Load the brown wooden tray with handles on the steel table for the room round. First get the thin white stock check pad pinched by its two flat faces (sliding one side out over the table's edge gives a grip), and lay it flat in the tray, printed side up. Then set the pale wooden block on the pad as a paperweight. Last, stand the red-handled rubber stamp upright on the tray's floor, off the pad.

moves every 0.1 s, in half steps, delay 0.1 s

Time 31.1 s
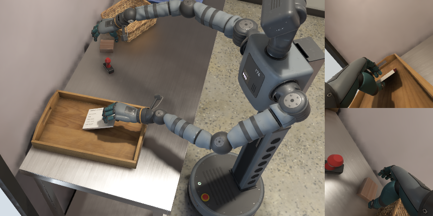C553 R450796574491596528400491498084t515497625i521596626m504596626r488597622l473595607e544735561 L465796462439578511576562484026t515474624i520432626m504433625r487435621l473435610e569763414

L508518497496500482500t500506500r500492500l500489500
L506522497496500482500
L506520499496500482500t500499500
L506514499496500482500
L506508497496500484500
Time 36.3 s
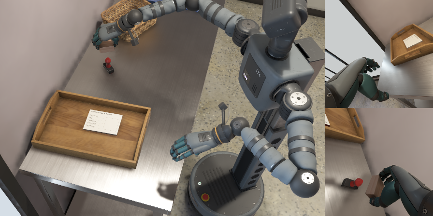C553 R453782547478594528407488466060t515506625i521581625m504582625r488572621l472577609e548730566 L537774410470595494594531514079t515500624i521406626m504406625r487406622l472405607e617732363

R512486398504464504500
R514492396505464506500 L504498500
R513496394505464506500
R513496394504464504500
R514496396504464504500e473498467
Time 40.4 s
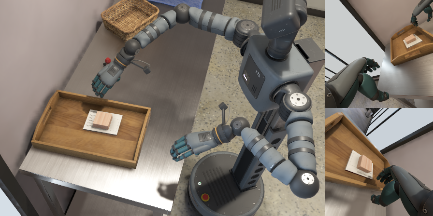C553 R458788492468594507444487418047t515515625i521577625m504577625r487577622l472579609e537733551 L537773410470595494594531514079t515500624i521406626m504406625r487406622l472405607e617733363

R497490609488540481500t499500500i500501500e523490534
R495490611488542481500m500500501e519490526
R495490609488542481500i500501500e514496519
R496492605490540481500e511498513
R496492597490536485500e503498506
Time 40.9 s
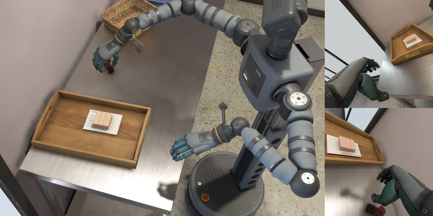C553 R457786523487599504415491448044t515517624i521576625m504576626r487577622l472579609e543731561 L537773410470595494594531514079t515500624i521406626m504406625r487406622l472405607e617732363

R497492573493526489500t501500500e500498500
R501494546495518492500
R502496522
hold
hold
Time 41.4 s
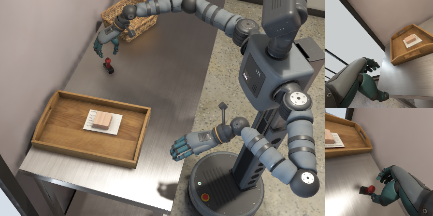C553 R456785540498600499405498468044t515517624i521576625m504576626r487577622l472579609e545730562 L537773410470595494594531514079t515500624i521406626m504406625r487406622l472405607e617732363

hold
R504506498500500500500
R504518498
R504530498
R504538498t500503500i500497500m500496499r500497500l500498500
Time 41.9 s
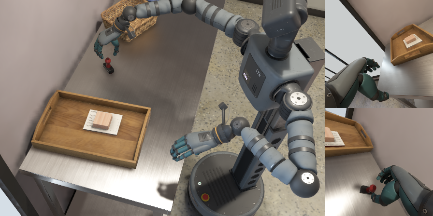C553 R456788540498600500405498468044t515517624i521576625m504576626r487577622l472579609e544731562 L537773410470595494594531514079t515500624i521406626m504406625r487406622l472405607e617732363

R504536498t500505500i500495500m500494499r500495500l500496500
R504528498i500495500r500495500
R504516500t500504500i500495500m500495500r500495500l500496500
R504508500t500504500i500495500m500496500r500495500l500496500
Ri500495500m500496500r500495500l500496500
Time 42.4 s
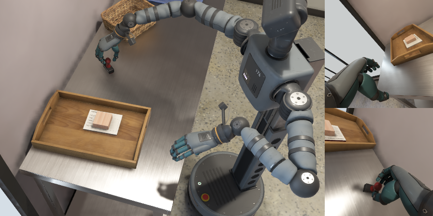C553 R456796540498600499405498468032t515522624i521570625m504569625r488571622l472575609e544735561 L537773410470595494594531514079t515500624i521406626m504406625r487406622l472405607e617732363

Rt500504500i500495500m500496500r500495500l500495500
Rt499504500i500495500m500496500r500495500l500495500
Rt499504500i500495500m500496500r500495500l500495500
Rt499500500i500495500m500501500r500495500l501494500
Rt500504499i500498500m500499500r500495500l501493500
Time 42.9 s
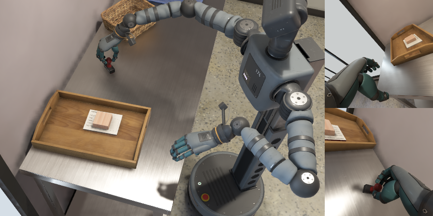C553 R456796540498600499405498468023t515526625i521563626m504565625r488563622l472567610e544735561 L537773410470595494594531514079t515500624i521406626m504406625r487406622l472405607e617732363

Rt501512497i500496498m500497499r500497500
Rt502517496i500494498
Rt501512497i499494498
R504496498t501513497i499493498m501496499
R504488498t501512497i499492497m501495498
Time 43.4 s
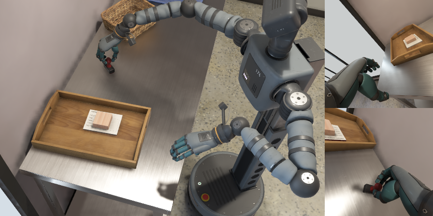C553 R456796540498600499405498468021t515529624i521564626m503566626r488559622l473561609e544735561 L537773410470595494594531514079t515500624i521406626m504406625r487406622l472405607e617732363

R502476500
R502460500
R504450500
R504456498
R504470498
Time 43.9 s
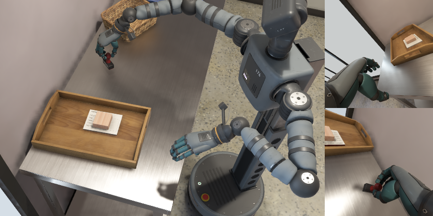C553 R456788540498600499405498469021t516528624i521563625m504565625r488559622l473561609e545732562 L537773410470595494594531514079t515500624i521406626m504406625r487406622l472405607e617732363

R504484498
hold
hold
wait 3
R502500500
hold
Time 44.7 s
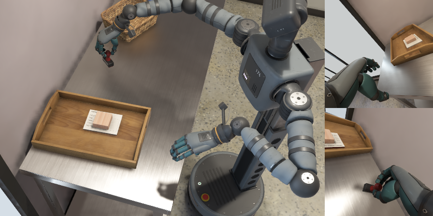C553 R456785540498600500405498468021t516528624i521563625m504565625r488559622l473561609e545731562 L537773410470595494594531514079t515500624i521406626m504406625r487406622l472405607e617732363

R504498500
hold
hold
R506492483
R510488463
R518480438e495482494 Le496500500
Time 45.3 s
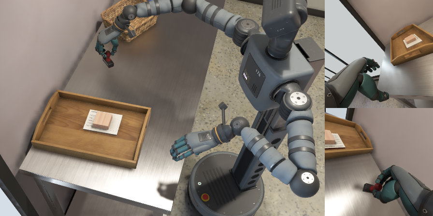C553 R457784538498600499405498468021t516528624i521563625m504565625r488559622l473561609e545731562 L537773411470595494594531514079t515500624i521406626m504406625r487406622l472405607e617732363

R522474417
R525470405t500513496i500493498
R526474399t501516495i500492498m500495498
R526480397t501517495i500491498m500494498
R526486395t501518494i499490497
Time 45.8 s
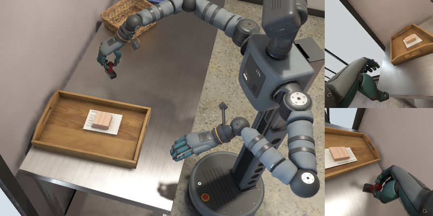C553 R462778514498600500405498468020t516529624i521563625m504566625r488559622l473561609e543727560 L537773410470595494594531514079t515500624i521406626m504406625r487406622l472405607e617732363

R528490395t501519494i499488496m500492497r500498500l500499500e469484453
R528494395
R528496395t501516496i499490497m501492498
R528500395t500514496i499491498m501493498l500499500
R528498395t500513496i499492498m501494498
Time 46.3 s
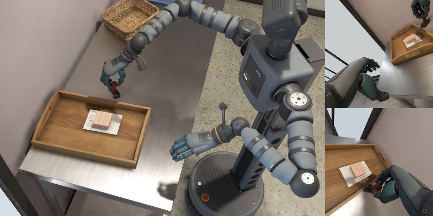C553 R469777485498600500405498468020t515529624i521562625m504565625r488557622l473560609e535724548 L537773410470595494594531514079t515500624i521406626m504406625r487406622l472405607e617732363

R526498397
R526502397e477496416
R526508397e483494411
R526512399
R526520403
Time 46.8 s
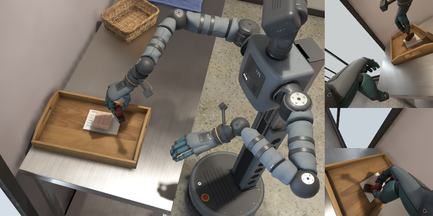C553 R475778455498600500405498468020t515528624i521562626m504565625r488557622l473559609e529722527 L537773410470595494594531514079t515500624i521406626m504406625r487406622l472405607e617732363

R525528409
R520534420
R515540444
R511544471t501515496
R505540491t501514496
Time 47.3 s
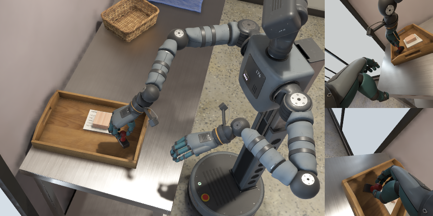C553 R480787434498600500405498468020t515528624i521562626m504565625r488557622l473559609e529728506 L537774410470595494594531514079t515500624i521406626m504406625r487406622l472405607e617732363

R502534500
R502522504
R502510504
R502502504
hold
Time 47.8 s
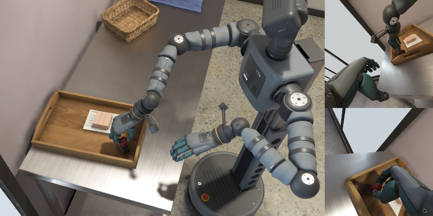C553 R480794433498600500405498468020t516528624i521562626m504565625r488557622l473559609e530733503 L537773410470595494594531514079t515500624i521406626m504406625r487406622l472405607e617732363

hold
R500502504t500510498i500494499m500496499
Rt500504499i500498499m500499499
R498500502t500499500i500501500m500501500r500501500l500501500
R498500500t500499500m500501500r500502500l500502500
R498500500t500498500i500502500m500502500r500503500l500503500
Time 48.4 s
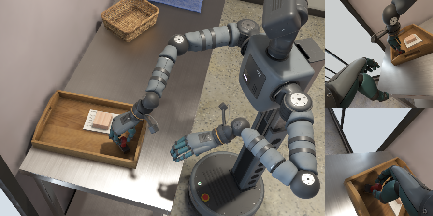C553 R480794433498600500405498468022t516527624i521563626m504566625r488557622l473559609e530733503 L537773410470595494594531514079t515500624i521406626m504406625r487406622l472405607e617732363

R500498502t500498500i500502500m500503500r500503500l500503500
Rt500495500i500507500m500506500r500507500l500507500
R502496502t500490500i500512500m500510500r500517500l500513500
R502494502t499490500i500512500m500509500r500516500l500513500
R502490502t499494500r500513500l500512500e501490494
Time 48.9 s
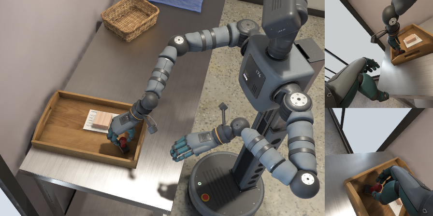C553 R479794432498600500405498468035t516521624i521571626m504572625r487566622l473568610e530733502 L537773410470595494594531514079t515500624i521406626m504406625r487406622l472405607e617732363

R502480504r500505500l500508500
R502464504
R507450507
R515440513t500498500i500501500m500502500r500502500l500502499
R535436527t500493500i500507500m500507500r500507500l500507500
